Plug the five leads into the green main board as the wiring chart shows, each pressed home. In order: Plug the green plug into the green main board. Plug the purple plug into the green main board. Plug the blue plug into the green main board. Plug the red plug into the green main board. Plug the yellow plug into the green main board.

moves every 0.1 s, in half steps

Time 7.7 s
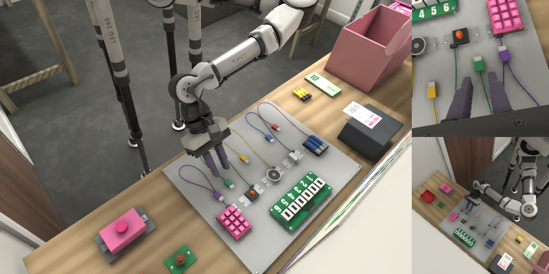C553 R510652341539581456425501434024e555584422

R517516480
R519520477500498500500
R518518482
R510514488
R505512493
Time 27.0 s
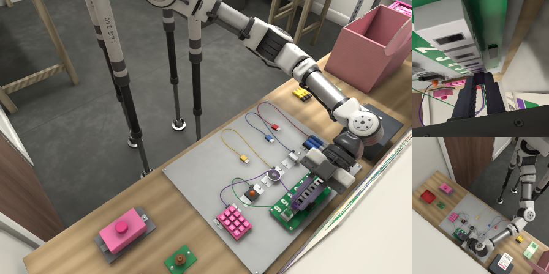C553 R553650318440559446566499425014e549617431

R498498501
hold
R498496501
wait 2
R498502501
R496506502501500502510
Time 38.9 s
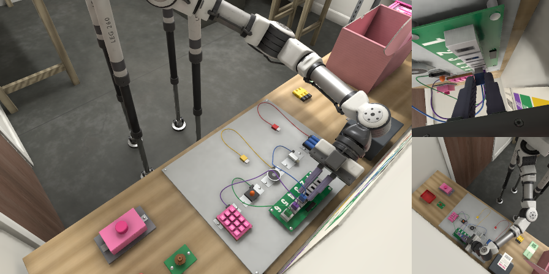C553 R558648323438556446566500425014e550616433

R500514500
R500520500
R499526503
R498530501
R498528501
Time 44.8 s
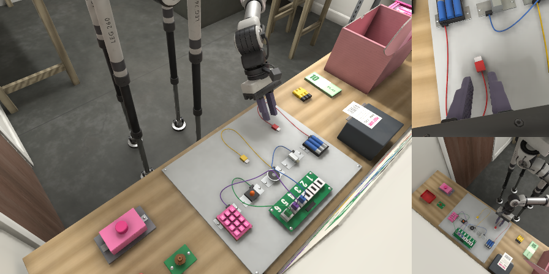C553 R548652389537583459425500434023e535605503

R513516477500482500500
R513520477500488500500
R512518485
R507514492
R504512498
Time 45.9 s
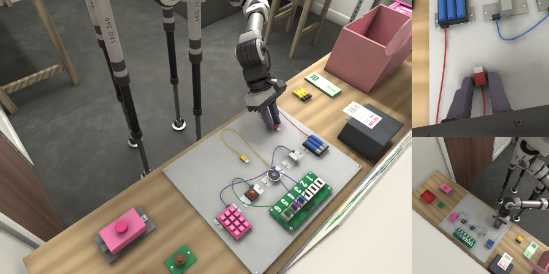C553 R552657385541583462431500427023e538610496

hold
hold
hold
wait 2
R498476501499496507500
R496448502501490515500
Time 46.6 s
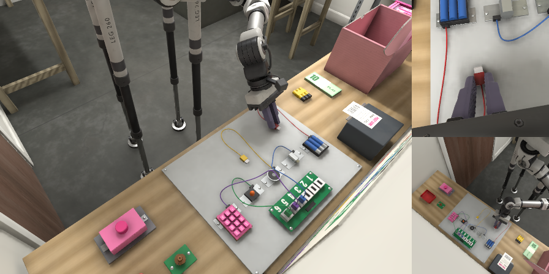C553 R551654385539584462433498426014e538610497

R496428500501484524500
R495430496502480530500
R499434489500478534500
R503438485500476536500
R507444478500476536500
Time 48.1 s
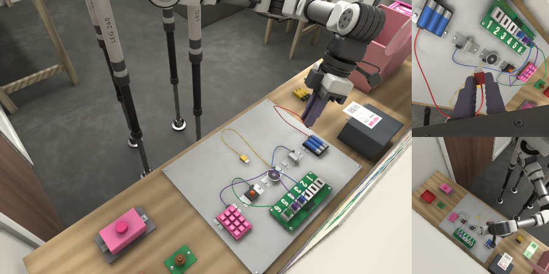C553 R560624358475592469504469405014e556599461

R523508436501476533500
R523514439500476534500
R519518441500476534500
R516524444500476534500
R514528448501476533500
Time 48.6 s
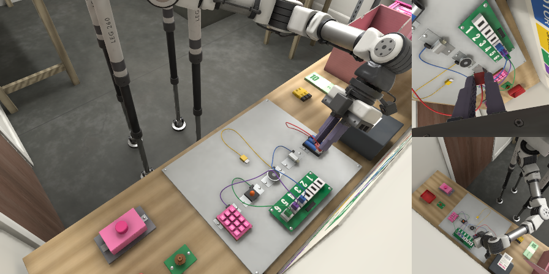C553 R565628343456582463532475408014e556602446

R512532453502476535500
R512534458500476536500
R509538464500476534500
R507542470500476534500
R503542476501476533500
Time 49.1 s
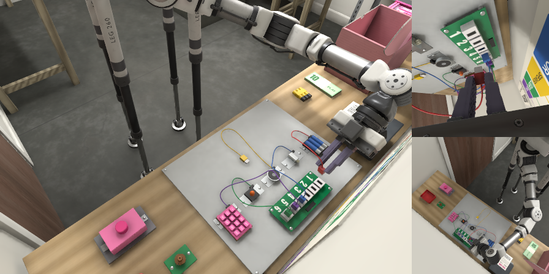C553 R568637334442566453555490417014e553609437

R502542481501476533500
R500540487500482527500
R497538490500488518500
R497524495
R499510498
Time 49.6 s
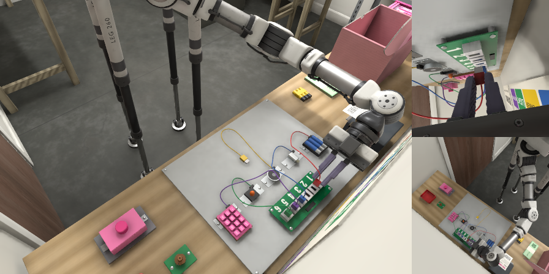C553 R567645331438556446566500424014e550617435

hold
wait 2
R500506500
R500512500
R500514500
R500512500
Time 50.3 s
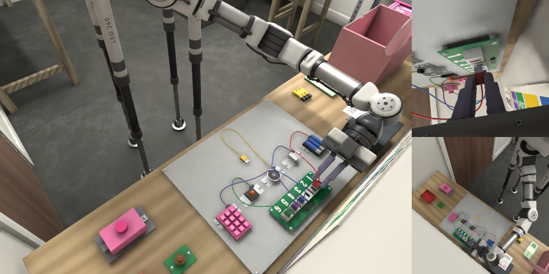C553 R568647331438556446565500424014e550617435

R500510500
R500512500
R500514500500498500500
R500520500
R498526501
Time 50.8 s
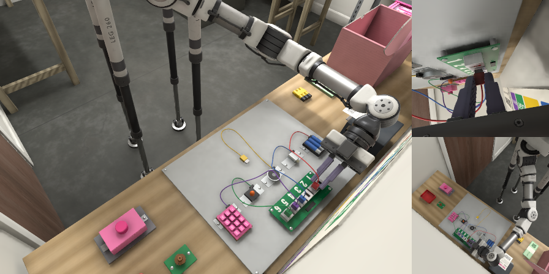C553 R568649331438555445566499425014e549619435

R498528501
R498528501
R499518503
R498512501
R498504501
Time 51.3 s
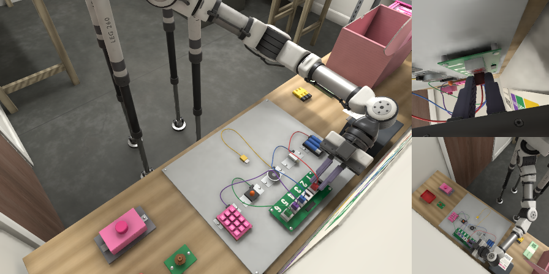C553 R568650331438555444566499425014e549619435

R498500501
R499496503
hold
hold
R499500503
R499504503501502502510
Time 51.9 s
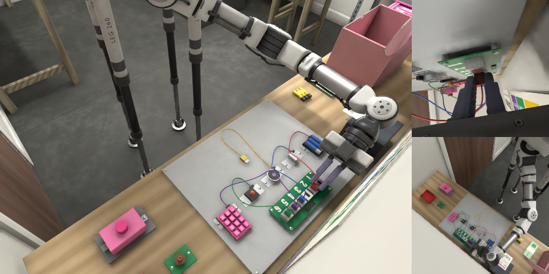C553 R568650331438556445566499425014e549619435

R499506503501502502509
hold
hold
hold
hold
R501498502
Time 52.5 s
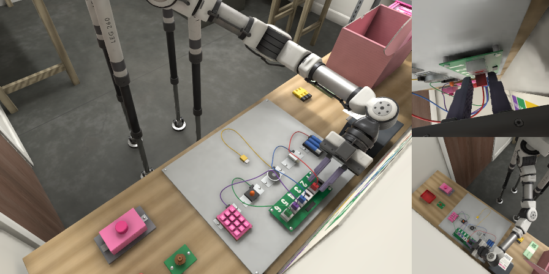C553 R568651331437556446566500425023e549619435

R508480507500504496500
R514456513499508489500
R514438515498514479500e516464505
R511436517499520471500e515460503
R504436516499522467500
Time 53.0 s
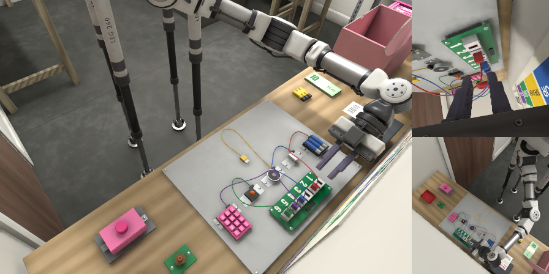C553 R570639335441565452556490418023e552613436

R498436517499524467500
R489436519497524468500
R483438520497524468500
R476444524497522468500
R468448525499524467500
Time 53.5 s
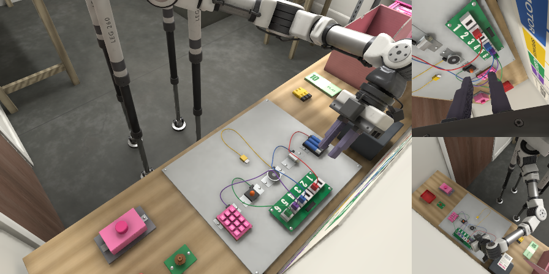C553 R566624340454579461534475409023e556602440

R462452526497524468500
R456458527497524468500
R450466530497522468500
R446474530499524467500
R441482530500524469500
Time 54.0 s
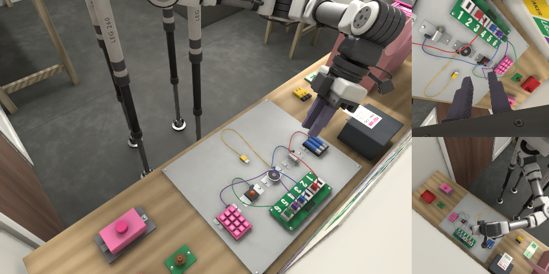C553 R554615347471590467506467406023e557596449

R438490532498524470500
R438498532498524470500
R438506532497524468500
R437514530497524468500
R439522529497522468500
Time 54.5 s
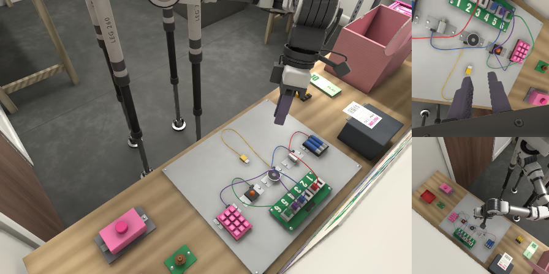C553 R540616354489594469480467408023e557593456

R442530528500522469500e498504514
R446538526500522469500
R451546523500524469500
R456550520497524468500
R464554517497524468500
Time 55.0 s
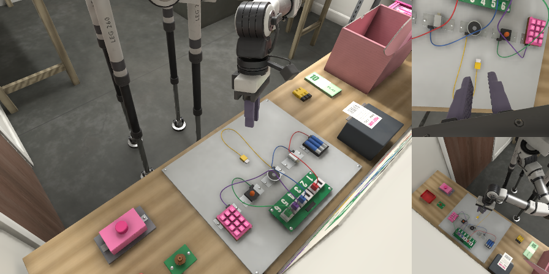C553 R526627361511594467452476416023e557593459

R469558514497524468500
R476562510499524467500
R482564505499522467500
R489566501497522468500
R496564497498522470500
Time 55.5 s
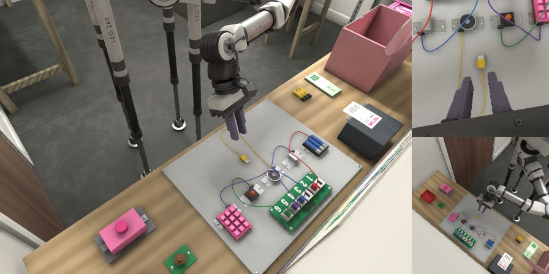C553 R521643362530587461431491428023e557595458

R502562495498520474500
R504554491498516479500
R505534493498510488500
R503514496
hold
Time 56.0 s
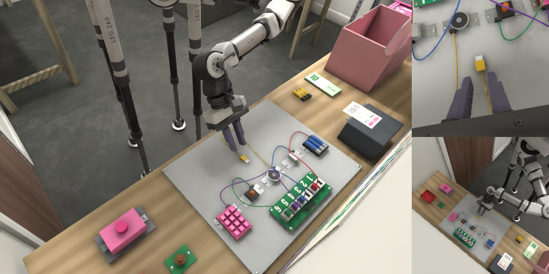C553 R522652361536583457424500435023e557596456

hold
hold
R508506489
R513514477500502500500
R516520474
R514520479
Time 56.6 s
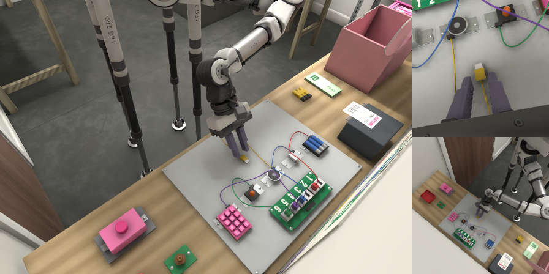C553 R524655357536583457423500436023e557597455

R510516488
R504512495
R502510499
R500508500
R500506500
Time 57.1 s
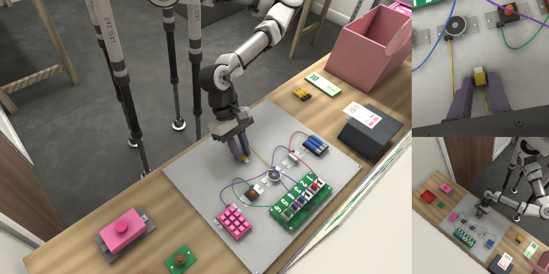C553 R526657356536583457423500436023e556599454

hold
R500504500
R500504500502500499477
hold
hold
hold
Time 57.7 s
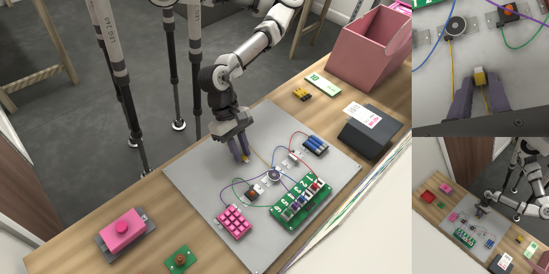C553 R525657356537582457423500436022e556599454

hold
hold
hold
hold
R499476503501494506500
R498448505501490515500
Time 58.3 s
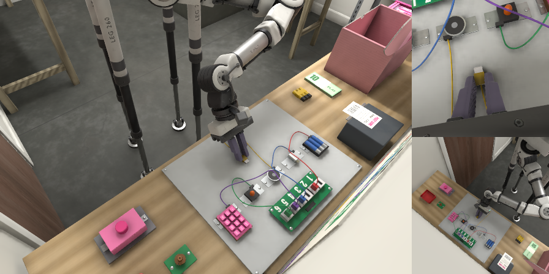C553 R525656356536583457424500435014e556599454

R499426503501484524500
R501428502504480529500
R505432497503476532500
R510436497503476532500
R518438495503476532500
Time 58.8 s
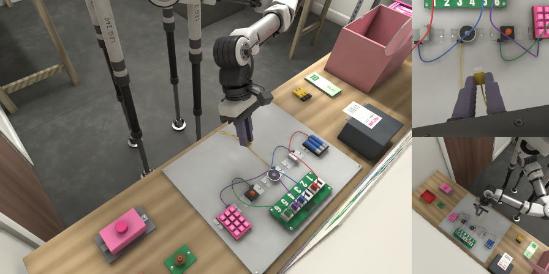C553 R526639356522591464439484423014e557595455

R523442493503476532500
R530448489502476535500
R535454489501476533500
R541458488503476532500
R545464486503478532500
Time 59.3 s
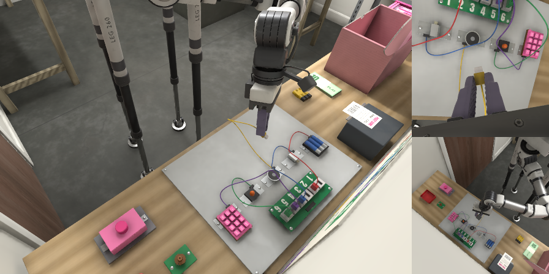C553 R534626354502595468463471412014e557595455

R550472483503478532500
R554478483501476533500
R556484482501476533500
R558490481503476532500
R557498480503476532500
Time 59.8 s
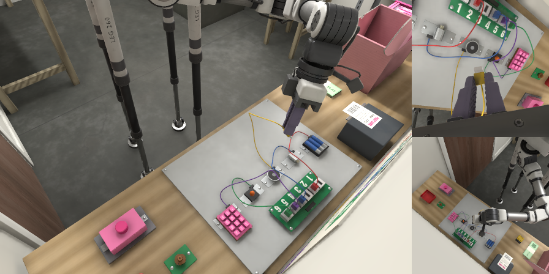C553 R547620350481593469490466406014e557596453

R556502478503476532500
R556508478503476532500
R554514479503476532500
R550522479503476532500
R548526480501476533500
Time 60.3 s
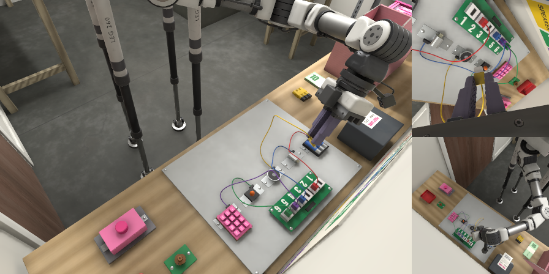C553 R561623344462586465519471406014e556599446

R543530478500476531500
R539534480502476530500
R530538480503476532500
R527540482503476532500
R520544483503476532500
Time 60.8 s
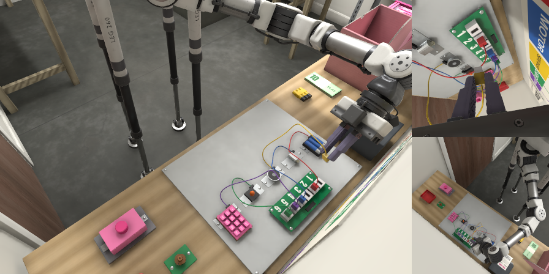C553 R570631339447573457545482413014e555605440

R517544485503476532500
R511546487503476532500
R508544489502476530500
R503542492501482524500
R499538494501488515500
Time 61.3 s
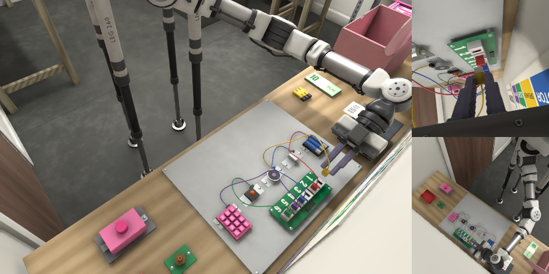C553 R573642336439559447564498423014e552613437

R497524495499494507500
R499510498
R500500500500500500500
hold
hold
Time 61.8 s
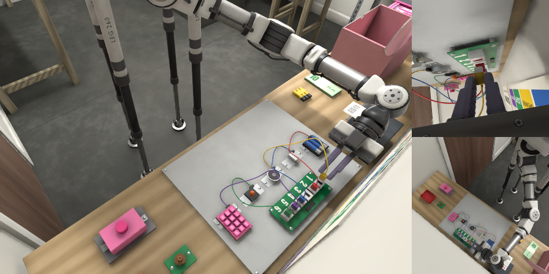C553 R572645336438557446566500425014e551615437

hold
R500506500
R502512499
R500514500
R500512500
R500512500
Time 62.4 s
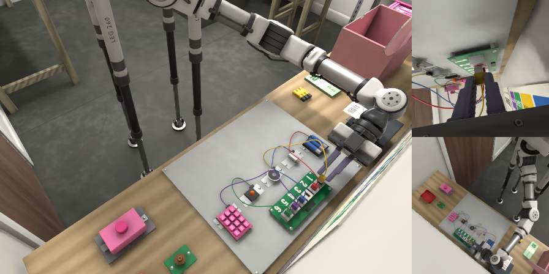C553 R572647335438557446566500425014e551616436

R500512500
R500514500
R500520500
R500526500
R498528501
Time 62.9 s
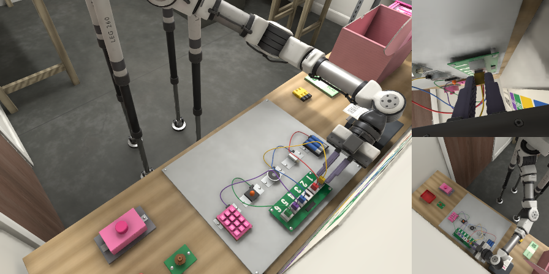C553 R573649335438555445566499425014e550617436

R498526501
hold
R500512500
R498504501
R498500501
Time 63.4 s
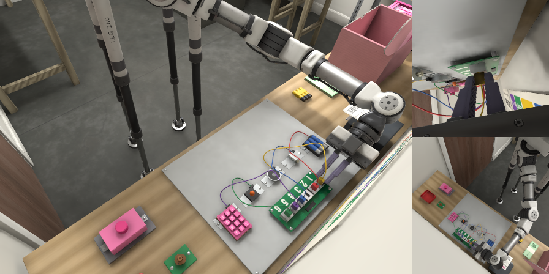C553 R573650335438556445566499425014e550617436

R498496501
hold
hold
R499500503
R499504503501500502510
R499506503501500502509
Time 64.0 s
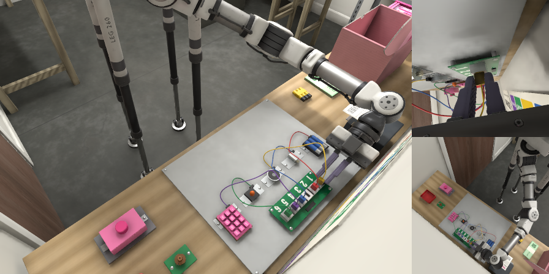C553 R573650335438557445566500425014e550617436

hold
hold
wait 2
R500498500
R504486503504502495500
R509470509507502492500
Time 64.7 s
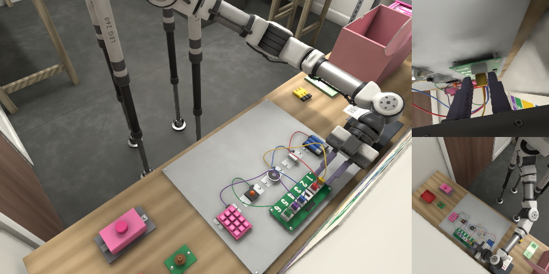C553 R573650336438558446566501425023e550616436

R516446519512500485500
R524430528517500480500
R532418540519500477500
R532416549521500476537
R522424552521500476500
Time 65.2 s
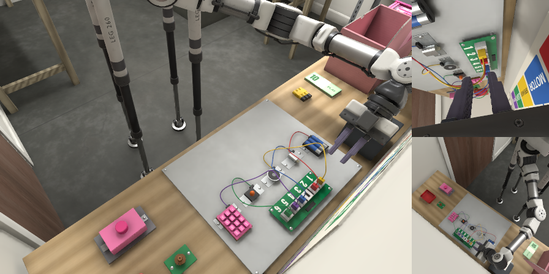C553 R578633343449574456566500425023e555603441

R516426553519500477500
R507438548518500482500e508456529
R501452538513500486500
R497476520
hold
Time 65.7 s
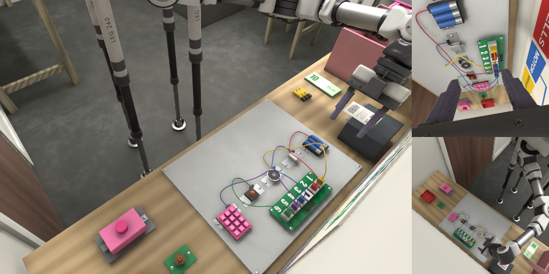C553 R580620353461585466566500425060e558592448

R500500500500500500500
hold
hold
hold
hold
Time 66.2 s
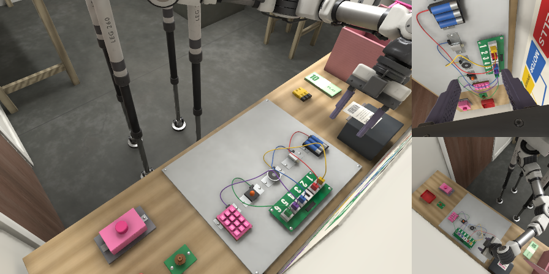C553 R580620354461585466566500425060e558592448

hold
hold
hold
hold
hold
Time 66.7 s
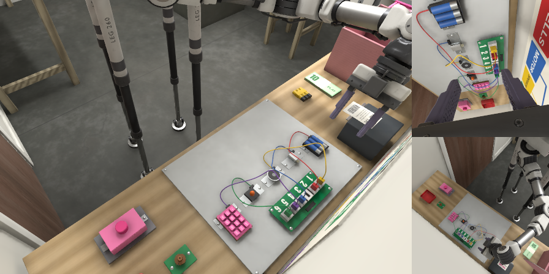C553 R580620354461585466566500425060e558592448

done
